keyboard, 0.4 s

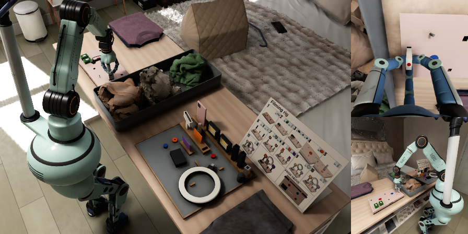R -381 1211 1457, -2 100 0, -10 0 99, 14, tips 0 -14 146, 11 6 146, -16 8 146. Base. Camera 2098, 0 74 67, 100 1 0

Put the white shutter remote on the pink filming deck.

> f10 x13 index 0 -1 0
